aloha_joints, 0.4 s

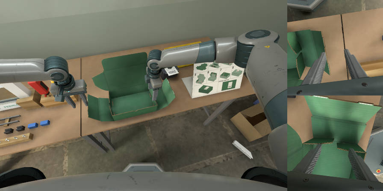R joints 82 20 -109 95 79 -69 -25, 577 -53 89, 2 0 -100, -97 -25 -2, 74. L joints 85 60 -108 125 72 -78 84, 465 330 146, 2 8 -100, -26 96 8, 50. Torso joints 805. Base. Head 0 56. Camera 122 1 738, 56 0 -83, 0 -100 0
[1.477, 1.040, -1.878, 2.185, 1.248, -1.358, 1.462, 0.39, 1.428, 0.341, -1.898, 1.659, 1.371, -1.212, -0.444, 0.58, 0.805, 0.000, 0.000, 0.000, -0.001, 0.978]

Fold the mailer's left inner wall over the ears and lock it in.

[1.352, 1.102, -1.888, 2.111, 1.197, -1.054, 1.359, 0.39, 1.410, 0.336, -1.899, 1.626, 1.385, -1.199, -0.480, 0.59, 0.804, 0.000, 0.000, 0.000, -0.001, 0.977]
